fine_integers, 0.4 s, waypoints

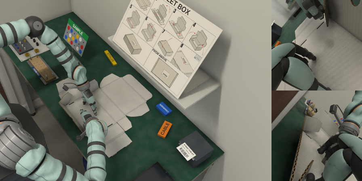R 377 -50 47, 8 29 -95, 25 92 30, 28, tips 12 11 91, 13 67 91, 5 37 62. L 452 26 12, 0 -1 -100, -10 100 -1, 56, tips 13 8 104, 13 -85 105, 5 -36 62. Base. Camera 11 -763 1216, 45 47 -76, 77 -63 6
37671,-5050,4662,4009,30379,4730,2818,1193,1120,9062,1347,6744,9079,519,3652,6239,45246,2573,1198,1547,-31349,150,5556,1283,762,10418,1294,-8469,10474,517,-3641,6212,0,0,0

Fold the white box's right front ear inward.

39043,-9441,7390,6571,29680,4615,2823,1323,1163,9036,1347,6759,9083,520,3654,6251,45127,2720,348,1517,-31333,-30,4143,1382,-135,10616,1377,-7068,10794,519,-3649,6174,55,-45,-3
